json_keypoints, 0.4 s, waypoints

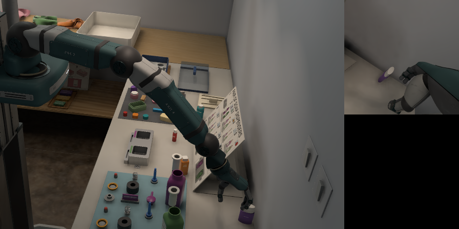R 781 -149 114, -1 -2 -100, 98 -19 0, 60, tips 15 9 124, 21 85 126, 4 84 125. Base. Camera 574 -1173 1026, -2 86 -51, 99 8 10
{"arm": {"points": [781.9, -146.5, 233.9, 741.8, -141.0, 114.0, 820.6, -156.6, 113.8], "thumb": [15.2, 9.3, 124.4], "index": [21.0, 84.8, 125.6], "middle": [4.2, 84.5, 125.4]}, "base": [0.0, 0.0, 0.000]}

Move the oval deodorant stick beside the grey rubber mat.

{"arm": {"points": [781.5, -147.9, 233.0, 741.4, -142.4, 113.1, 820.3, -158.0, 112.9], "thumb": [15.3, 9.0, 124.4], "index": [21.0, 84.6, 125.6], "middle": [4.2, 84.8, 125.4]}, "base": [41.8, 0.5, 0.021]}
